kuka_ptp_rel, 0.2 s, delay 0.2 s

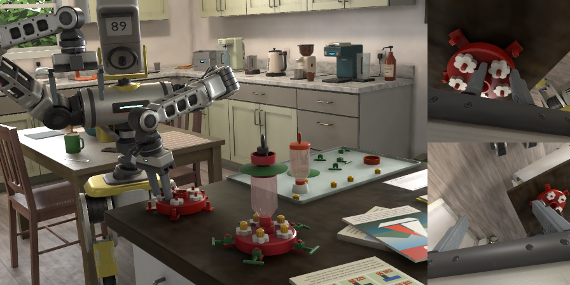R joints 154 45 -108 111 -40 102 -117, 291 -178 305, 0 0 -100, 0 100 0, 110. L joints 106 3 -108 79 -70 88 3, 433 -5 51, -7 19 -98, -93 -38 -1, 40. Torso joints 407. Base. Camera 1742 -346 486, -91 34 -22, 36 93 -5

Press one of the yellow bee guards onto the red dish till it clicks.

R: PTP_REL {A1 -0.02, A2 -0.06, A3 0.00, A4 -0.05, A5 0.00, A6 0.00, A7 0.00}
L: PTP_REL {A1 2.83, A2 4.81, A3 1.51, A4 4.15, A5 1.25, A6 1.52, A7 0.27}
L: GRIP(24.9)
